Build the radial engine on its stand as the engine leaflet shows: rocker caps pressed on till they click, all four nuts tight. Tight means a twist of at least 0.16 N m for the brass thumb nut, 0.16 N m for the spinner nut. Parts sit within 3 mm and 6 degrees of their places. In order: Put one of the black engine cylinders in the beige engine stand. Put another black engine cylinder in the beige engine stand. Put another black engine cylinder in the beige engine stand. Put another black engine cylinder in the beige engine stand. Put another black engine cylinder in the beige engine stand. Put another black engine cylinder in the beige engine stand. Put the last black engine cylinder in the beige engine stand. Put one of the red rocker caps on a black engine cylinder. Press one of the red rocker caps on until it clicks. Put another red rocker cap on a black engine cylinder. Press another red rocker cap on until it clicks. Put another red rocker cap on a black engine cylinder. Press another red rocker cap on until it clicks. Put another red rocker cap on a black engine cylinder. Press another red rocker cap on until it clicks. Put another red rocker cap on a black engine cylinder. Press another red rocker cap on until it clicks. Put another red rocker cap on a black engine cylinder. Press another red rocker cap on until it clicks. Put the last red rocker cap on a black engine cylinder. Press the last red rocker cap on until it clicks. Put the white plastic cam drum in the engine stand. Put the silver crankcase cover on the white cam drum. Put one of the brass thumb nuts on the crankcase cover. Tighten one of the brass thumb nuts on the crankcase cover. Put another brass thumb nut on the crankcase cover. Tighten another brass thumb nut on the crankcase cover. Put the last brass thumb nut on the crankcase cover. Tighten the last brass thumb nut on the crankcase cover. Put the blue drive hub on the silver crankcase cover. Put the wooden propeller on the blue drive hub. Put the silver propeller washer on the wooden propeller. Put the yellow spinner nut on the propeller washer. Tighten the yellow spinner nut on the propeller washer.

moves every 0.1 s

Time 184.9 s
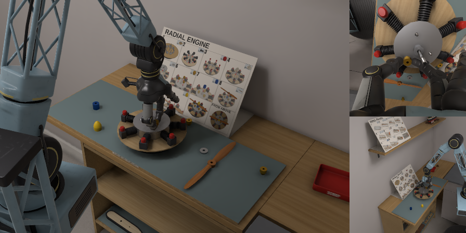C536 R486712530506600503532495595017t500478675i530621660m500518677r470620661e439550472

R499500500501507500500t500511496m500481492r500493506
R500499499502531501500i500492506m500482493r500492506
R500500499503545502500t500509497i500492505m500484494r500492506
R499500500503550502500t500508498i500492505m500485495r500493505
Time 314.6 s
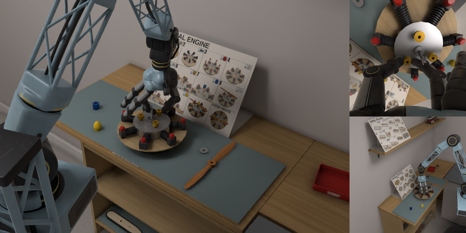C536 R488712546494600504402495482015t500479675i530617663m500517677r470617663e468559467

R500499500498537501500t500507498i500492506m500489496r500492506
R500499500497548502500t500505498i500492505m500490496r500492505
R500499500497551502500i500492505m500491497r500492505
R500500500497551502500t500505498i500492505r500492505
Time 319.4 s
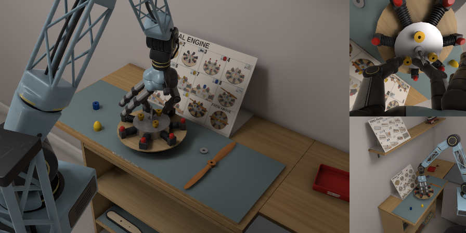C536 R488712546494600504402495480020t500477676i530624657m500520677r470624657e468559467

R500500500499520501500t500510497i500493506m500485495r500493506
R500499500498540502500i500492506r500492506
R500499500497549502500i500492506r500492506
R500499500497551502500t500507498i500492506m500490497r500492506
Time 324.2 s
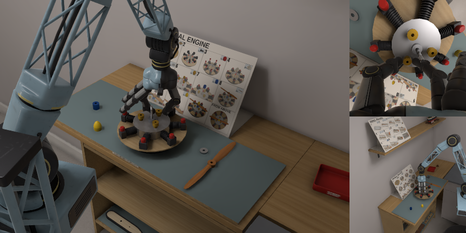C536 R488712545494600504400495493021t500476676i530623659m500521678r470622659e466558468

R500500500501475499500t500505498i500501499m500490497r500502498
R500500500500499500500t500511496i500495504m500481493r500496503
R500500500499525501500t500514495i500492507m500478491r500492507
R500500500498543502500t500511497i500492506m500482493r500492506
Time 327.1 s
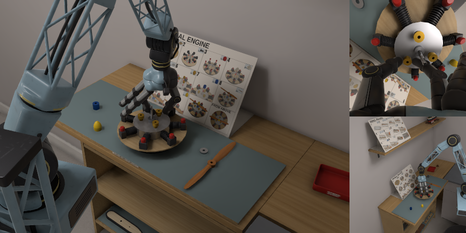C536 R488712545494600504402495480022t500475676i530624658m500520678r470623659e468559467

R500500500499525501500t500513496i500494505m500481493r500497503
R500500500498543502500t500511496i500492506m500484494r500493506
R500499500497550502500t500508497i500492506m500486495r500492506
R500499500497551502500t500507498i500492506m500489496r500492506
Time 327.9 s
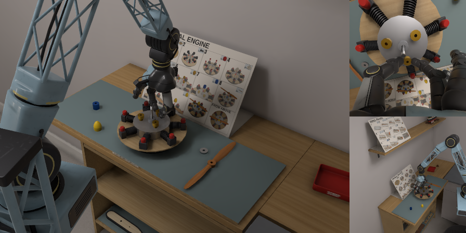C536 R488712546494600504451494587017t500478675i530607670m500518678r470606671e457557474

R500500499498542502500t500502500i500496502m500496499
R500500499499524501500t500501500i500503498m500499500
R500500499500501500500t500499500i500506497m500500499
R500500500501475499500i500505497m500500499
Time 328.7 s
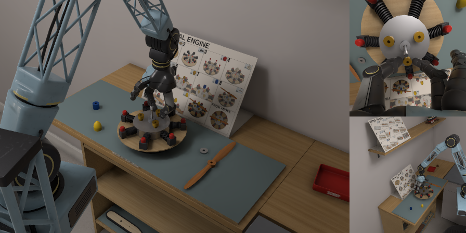C536 R488712546494600504427493568022t500476676i530608669m500521678r470603673e459557473

R500500500503452498500i500502499r500507495
R500500500503451498500t500501500i500516488r500522483
R500500500503450498500t500506498i500514490m500493498r500520485
R500500500502456498500t500502500i500512491m500499501r500518486
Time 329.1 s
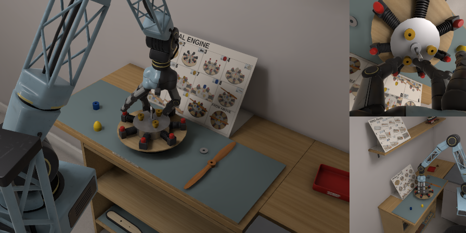C536 R488712546494600504400494502023t500475676i530620661m500521677r470615665e466558468

R500500500501475499500t500504499i500504497m500496499r500509492
R500500500500499500500t500510497i500496504m500487495r500502498
R500500500499525501500t500515495i500493506m500478491r500494505
R500500500498543502500t500513496i500493506m500482493r500492506
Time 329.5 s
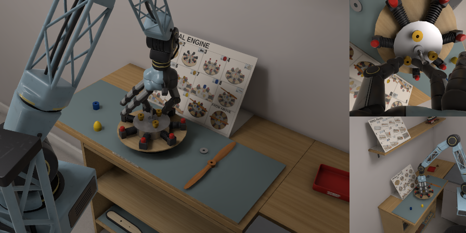C536 R488712545494600504400494495016t500479675i530620661m500518677r470621660e467559468

R500499500497550502500t500511496i500492506m500484494r500492506
R500499500497551502500t500508497i500492506m500488496r500492506
R500499500497550502500t500507498i500492506m500489497r500492505
R499499500497549502500t500506498i500492505m500491497r500492505
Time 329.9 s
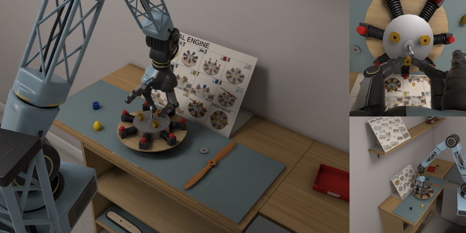C536 R488712546494600504423493564016t500479675i530611668m500519677r470611668e460557472

R499500500497549502500t500505498i500495503m500492497r500492505
R500500500497549501500t500504499m500494498r500492505
R500499500498542501500t500503499i500497502m500495498r500493504
R500499500499524501500i500497501m500496498r500497501
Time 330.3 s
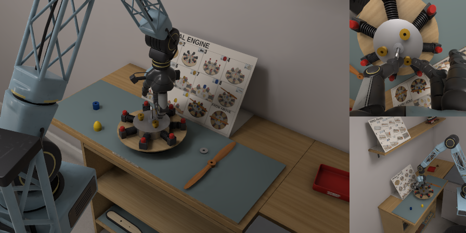C536 R488712546495600504482495598017t500478675i530606671m500519677r470601674e454556476

Rt500503499i500499500m500496499r500500499
R500500499
R499500500500500500500t500504499i500498501m500494499r500502499
Rr500501500
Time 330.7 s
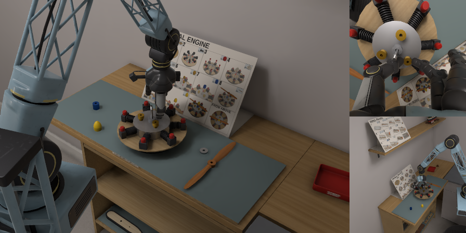C536 R488712546494600504489495599018t500478675i530604672m500519678r470601673e453556477

R500500500m500495498
Rt500503499i500500499m500497499r500501499
Ri500504498m500498499r500504498
Rt500502499i500507496r500507496
Ri500509495r500509495
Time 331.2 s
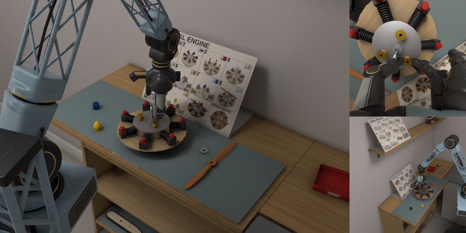C536 R488712546494600504489495599018t500478676i530605671m500519678r470605671e453556477

Ri500507496r500507495
Rt500503499i500504497m500496499r500504497
Rt500504499i500499500m500495498r500499500
Ri500497502m500494498r500496503
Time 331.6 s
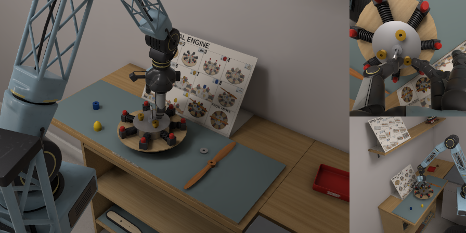C536 R488712546494600504489495599018t500478675i530610668m500519677r470610668e453556477

Ri500495503r500494504
Ri500495503
Ri500495503m500495499r500496502
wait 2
Rt500503499i500501500m500496499r500501499
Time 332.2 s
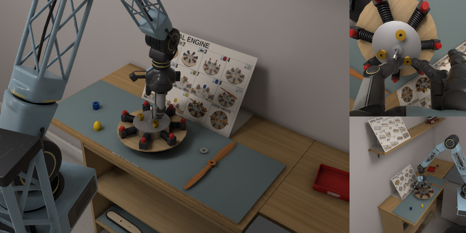C536 R488712546494600504489495599018t500478676i530605672m500519678r470604671e453556477

Ri500503498m500497499r500503498
Rt500502499i500505497m500498499r500505497
Ri500506496r500506496
Rt500502500i500506496r500507496
Rt500503500m500496499
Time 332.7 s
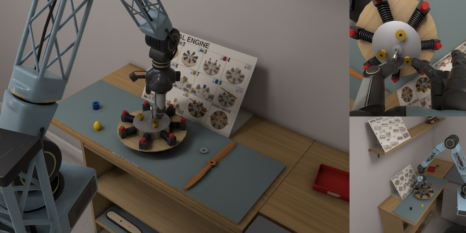C536 R488712546494600504489495599018t500478676i530611668m500519678r470610667e453556477

Rt500504499i500499501m500494498r500499501
Ri500495503r500494504
Rm500496499
Rt500502499i500499501m500497499r500498501
Ri500503498m500498500r500503498
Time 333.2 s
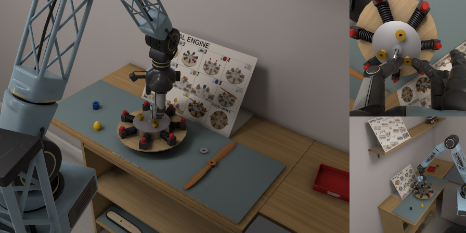C536 R488712546494600504489495599018t500478676i530609669m500519678r470608669e453556477

Ri500505497r500505497
Ri500505496r500506496
Ri500504497
Rt500502500i500504497m500498500r500504497
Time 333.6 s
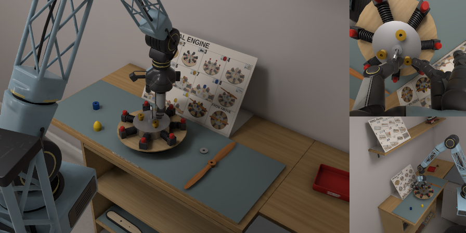C536 R488712546494600504489495599018t500478676i530614665m500520678r470614665e453556477

Rt500501500i500504497m500499500r500503498
Ri500504497r500504497
Ri500504497r500504497
hold
Ri500503498r500503498
Rr500502498
Ri500502499r500502499
hold
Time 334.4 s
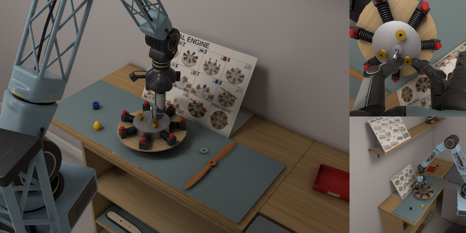C536 R488712546494600504489495599019t500478676i530621660m500520678r470621660e453556477

Ri500501499r500501499
Ri500502498
hold
Rr500501499
Rt500501500
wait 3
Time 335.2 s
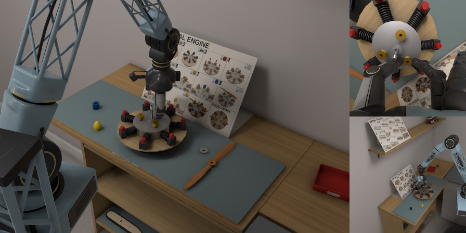C536 R488712546494600504489495599019t500477676i530620661m500520678r470622659e453556477

hold
hold
hold
hold
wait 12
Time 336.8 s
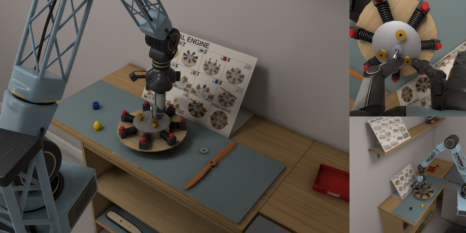C536 R488712546494600504489495599019t500477676i530620661m500520678r470622659e453556477

hold
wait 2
R500500500500499500500t500501500i500502498m500500499
R500500500500495500500t500501500i500501499m500500499
R500500500501479499500t500499500i500501500m500501500
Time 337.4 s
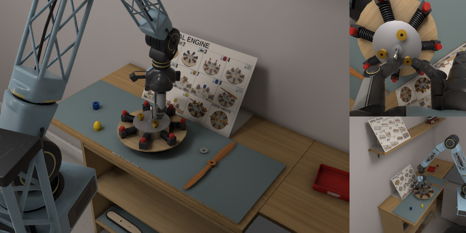C536 R488712546494600504483495598020t500477676i530619662m500520678r470622659e454556476

R500500500502461498500
R500500500503452498500t500498500
R500500500503451498500i500500501m500501500
R500500500503452498500t500497500i500498502m500503500
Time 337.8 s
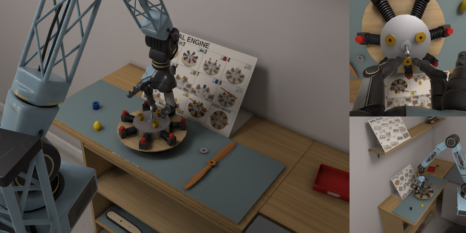C536 R488712546494600504430493571022t500476676i530621660m500521678r470622659e459557473

R500500500503452498500i500501500
R500500500502451498500t500502499i500505496m500498499r500503498
R500500500502450498500t500507498i500505496m500491498r500501500
R500500500503453499500t500503500i500504496m500498500r500502498
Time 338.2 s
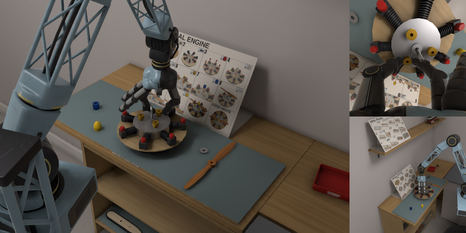C536 R488712546495600504400495497019t500477676i530624658m500519677r470624657e465558468

R500500500502471499500t500503499i500501499m500497499r500499500
R500500500501494500500t500506498i500497502m500492497r500497502
R499500501499520501500t500508497i500494505m500488495r500495504
R500500500498540502500t500507498i500492506m500491497r500494505
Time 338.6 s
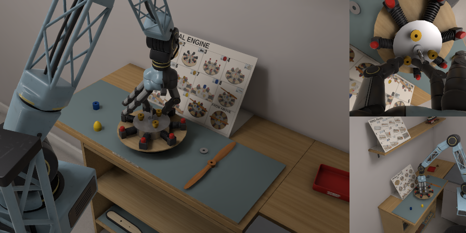C536 R488712546494600504400494500017t500478675i530615665m500518677r470615666e467559467

R500499500497549502500t500507498i500494505m500490497r500495504
R500499500497551502500i500496503m500491497r500496503
R500500500497551502500t500506498i500498501
R500499500497550502500t500505498m500493497r500497502
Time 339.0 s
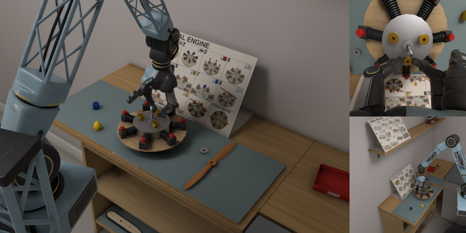C536 R488712546494600504427493568017t500479675i530609670m500519677r470610669e460557472

R500499500497549502500t500504499i500499501m500494498
R500500500497548502500i500496502
R499500500497545502500i500496502
R499500500498529501500m500492497r500499500
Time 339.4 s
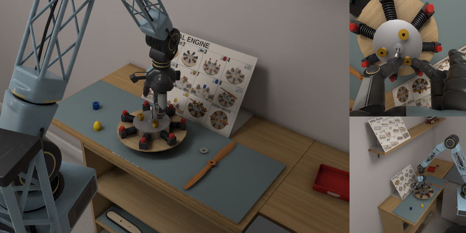C536 R488712546494600504485495599018t500478676i530605672m500519677r470608670e454556476

Rt500505498i500496502
Ri500495503m500494498r500498501
Rr500495503
R500500499500500500500t500503499i500498501m500496499r500496502
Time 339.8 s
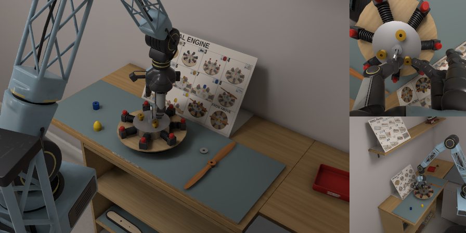C536 R488712546494600504489495599017t500478675i530600674m500519677r470604672e453556477

Rt500501500i500501499m500498500r500500499
R500499500500496500500t500499500i500503498m500500499r500503498
R500500500501479499500m500500499r500504498
R500500500502461498500t500499500m500501500
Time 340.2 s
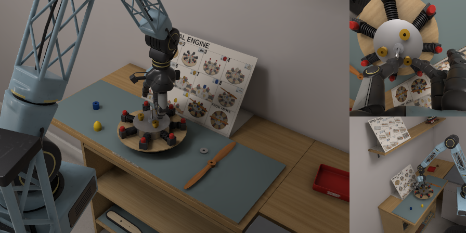C536 R488712546494600504469494595020t500477676i530602673m500520677r470607670e454556476

R500500500503452498500t500499500m500501500
R500500500503451498500t500498500m500501500
R500500500503451498500
R500500500503450498500t500499500i500510494m500501501r500509494
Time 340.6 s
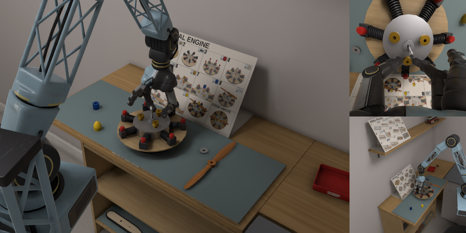C536 R488712546495600504413493550023t500475676i530603673m500522677r470607670e460557472

R500500500503449498500t500504500i500522484m500498501r500518486
R500500500503449498500m500496501
R500500500502461499500t500505500m500495500
R500500500501481500500t500499500m500494500
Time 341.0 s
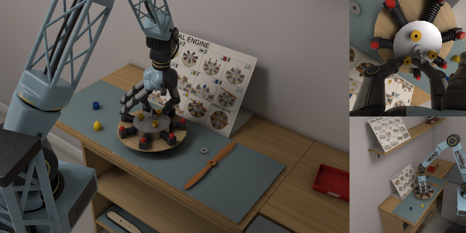C536 R488712545494600504401495488018t500478676i530624658m500519679r470624657e467559467

Rt500504498i500501500m500492497r500501500
Rt500513495i500495504m500479491r500494505
Rt500522490i500493506m500468483r500493506
Rt500524490i500492506m500466482r500490509
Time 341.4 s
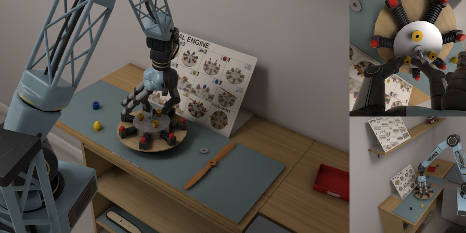C536 R488712545494600504401494488015t500479675i530619661m500517678r470616664e468559467

Ri500492506m500466482r500494505
R500499500499511500500i500492506r500495504
R500499500498531501500i500492505r500495503
R500499500498545501500i500492505
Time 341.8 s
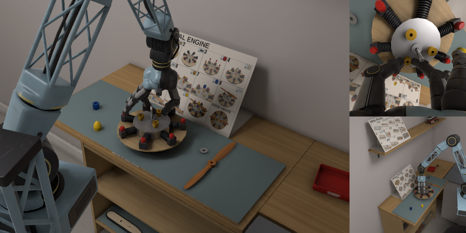C536 R488712546494600504402493517015t500480675i530609668m500517678r470607671e466558468

R500499500497550502500i500492505
R500499500498540502500i500492505
R500499500499521501500i500492505r500504497
Ri500492504
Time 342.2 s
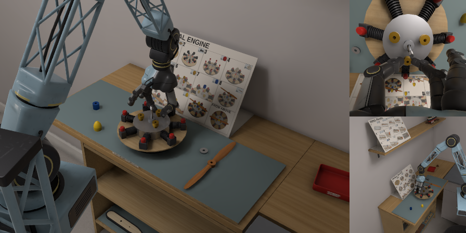C536 R488712546494600504419493558015t500479675i530600674m500518678r470602674e461557472

hold
hold
hold
Rt500517493i500499500m500473487r500505497
R500498500t500506498m500490497r500502499
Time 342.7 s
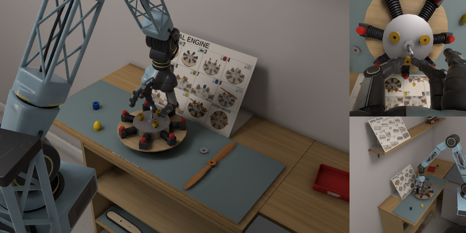C536 R488712546494600504419493558015t500479675i530595676m500518678r470602674e461557472

Rt500499500i500501500m500500501r500501500
Rm500501500r500499500
hold
Rt500500499m500500499
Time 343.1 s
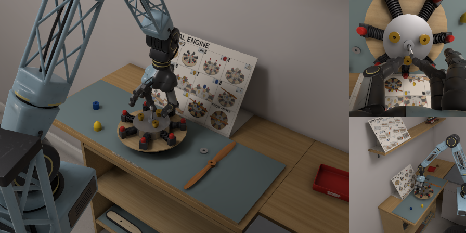C536 R488712546494600504419493558020t500477676i530597676m500520679r470601674e460557472

R499498500t500497500i500505497m500503499r500505497
R499495500t500499500i500506497m500502499r500506497
R499487500t500495500i500508495m500505499r500507496
R496479502t500493500i500515491m500507500r500512492
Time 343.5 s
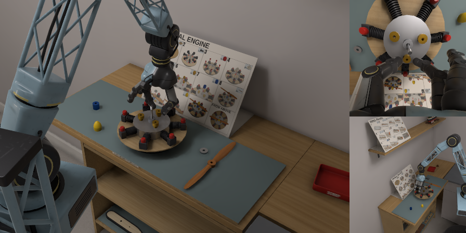C536 R487708546494600505419493558027t500474676i530603672m500524678r470608670e459556470

R483476510t500494500i500516489r500512491
R469480519t500497500i500515490
R457494526499499499500i500511492m500501500r500505496
R452507530i500507494r500505495
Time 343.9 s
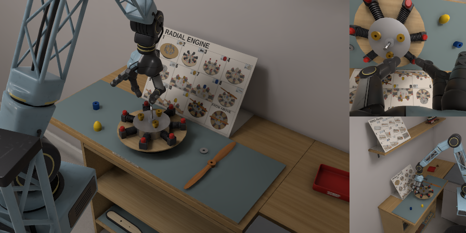C536 R473702554495600504419494558036t500470676i530622659m500528678r470619662e452553471

R451515531r500506495
R451517530500499500500i500503497
R450518530
R450517531500499500500r500501499
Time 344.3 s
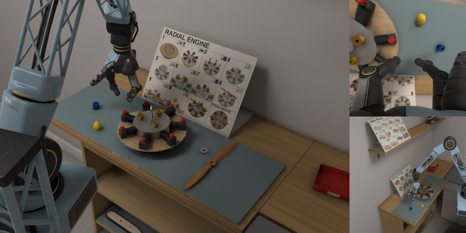C536 R452710567495600503418494557036t500470676i530621660m500528678r470624657e448557483

R451517530i500505496
R452517529500499500500
R454516528i500503497
R459515525i500500499
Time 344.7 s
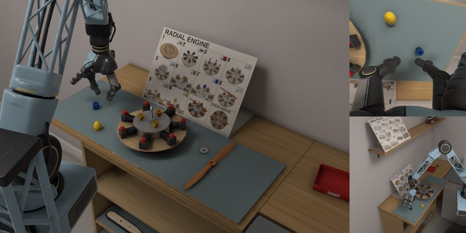C536 R432717579496600502418495556036t500470676i530625657m500528678r470625657e442563497

R469512519
R480509512501499500500
R490505506i500501500
Ri500500501
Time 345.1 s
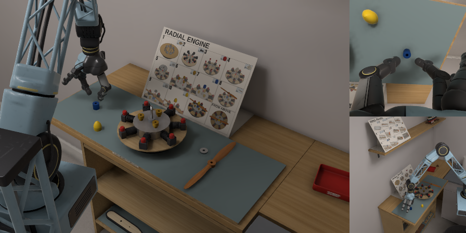C536 R425720584496600503417495556036t500470676i530626656m500528678r470625657e438567503

Ri500500501
hold
hold
Ri500501499
R500505500
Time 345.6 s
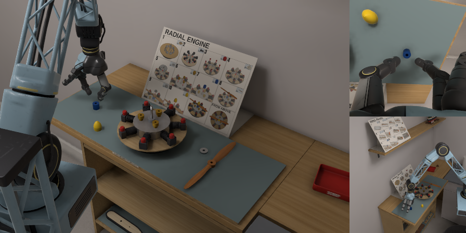C536 R425720584496600503417495556036t500470676i530623658m500528678r470625657e438566503

R500516499
R500524499t500503500m500497500
R500525500t500505500m500495500
R500517500
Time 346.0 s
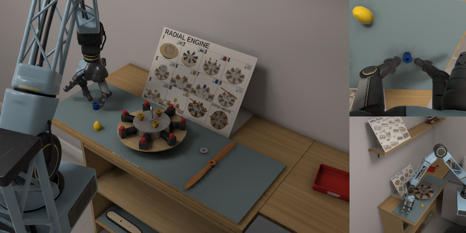C536 R425728583496600503417495556031t500472676i530623658m500526678r470625657e438570508

R500508500t500505500m500495500
Rt500505500m500495500
Rm500495500
Rt500505500m500495500
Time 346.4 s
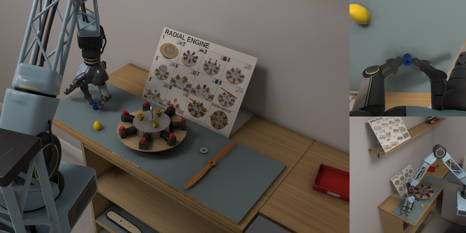C536 R425730583496600503417495556021t500476676i530623658m500521678r470625657e438572509

Rt500502499i500501499m500496498r500499501
Rt500503499i500497502m500495498r500494505
Ri500495504r500493506
Rt500505498i500495504m500493498r500492506
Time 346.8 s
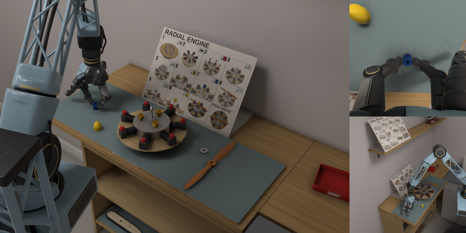C536 R425730583496600503417495556021t500477676i530616664m500521678r470619662e438571509

R500498500i500498502r500492506
R500494500t500505499r500492506
R500488500i500500499r500492505
R500482500
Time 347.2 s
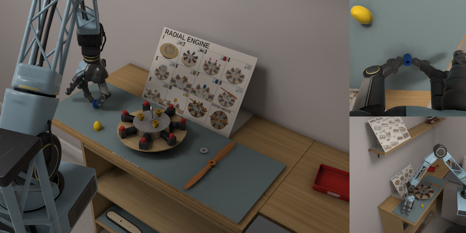C536 R425727583496600503417495556020t500477676i530613666m500521678r470609669e438570508

R500479500i500498501r500495503
R500480500i500493504
R500485500
hold
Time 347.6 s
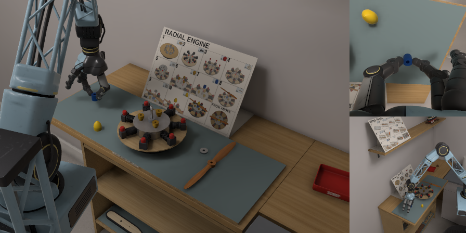C536 R425720584496600503417495556020t500477676i530607669m500521678r470606671e438566503

hold
hold
hold
R503486497
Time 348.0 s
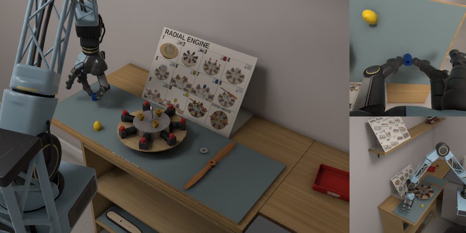C536 R425720583496600503417495556020t500477676i530606670m500521678r470606671e438566503

R508473493
R520466484
R531470475
R540475469
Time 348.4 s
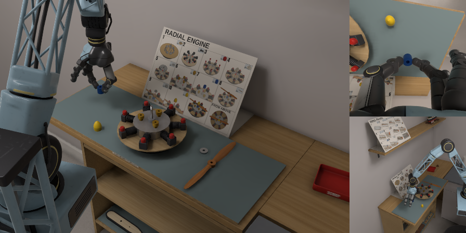C536 R435707576496600503417495556020t500477676i530606670m500521678r470606671e439559491

R544479465
R544482464
R544483464
R544483464
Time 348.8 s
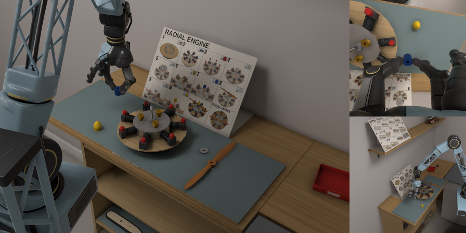C536 R453699561496600504417494555020t500477676i530606670m500521678r470606671e442552476

R545483464
R545483465
R544484465
R541488467
